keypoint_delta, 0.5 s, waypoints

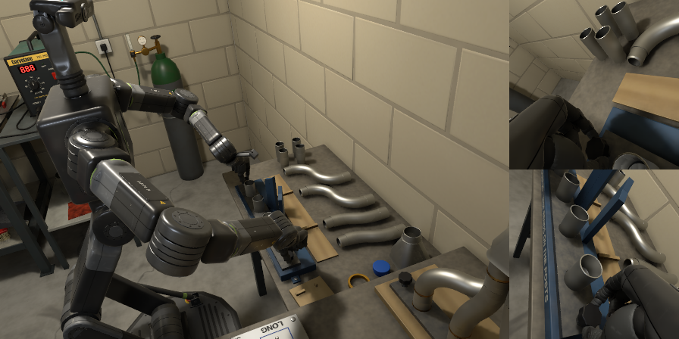R -11 814 800, 0 100 0, 30 0 96, 8, tips 12 33 123, 15 69 124, 6 43 67, -10 40 59, -21 40 54. L -146 812 1216, 0 100 0, -29 0 -96, 10, tips 16 -31 123, 15 -68 125, 6 -44 67, -10 -40 59, -21 -40 54. Base. Camera 876, -7 53 84, 99 13 0

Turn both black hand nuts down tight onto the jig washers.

R500498503497501510501501490t510544472i511448469m500501496r500502497l500502498 L500499503498500511502500488t506454473i512553466m500499496r500499497l500498497
